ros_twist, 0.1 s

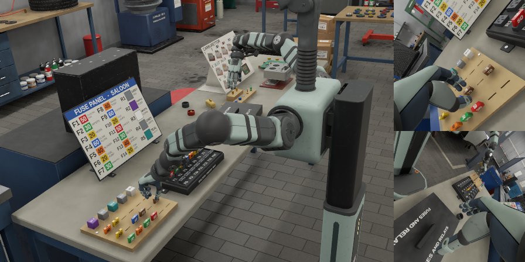R 519 -425 196, 0 0 -100, -14 99 0, 81, tips 13 -10 103, 18 89 104, 3 90 105, -11 90 102. L 447 381 78, 2 0 -100, -100 -3 -2, 20, tips 13 -23 104, 20 -56 105, 5 -56 105, -9 -34 55. Base. Camera -355 1321 920, 48 -75 -44, -86 -51 -6

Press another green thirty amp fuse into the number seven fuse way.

right_twist: {linear: {x: -0.002, y: 0.004, z: 0.002}, angular: {x: 0.00, y: 0.00, z: 0.00}}
right_gripper: {position: 0.081}
right_thumb: {thumb_x: 0.000, thumb_y: 0.000, thumb_z: 0.000}
right_index: {index_x: 0.000, index_y: 0.000, index_z: 0.000}
right_middle: {middle_x: 0.000, middle_y: 0.000, middle_z: 0.000}
right_ring: {ring_x: 0.000, ring_y: 0.000, ring_z: 0.000}
left_twist: {linear: {x: -0.035, y: 0.194, z: -0.046}, angular: {x: 0.00, y: 0.00, z: 0.00}}
left_gripper: {position: 0.020}
left_thumb: {thumb_x: 0.000, thumb_y: 0.000, thumb_z: 0.000}
left_index: {index_x: 0.000, index_y: 0.000, index_z: 0.000}
left_middle: {middle_x: 0.000, middle_y: 0.000, middle_z: 0.000}
left_ring: {ring_x: 0.000, ring_y: 0.000, ring_z: 0.000}
cmd_vel: {linear: {x: 0.000, y: 0.000}, angular: {z: 0.00}}
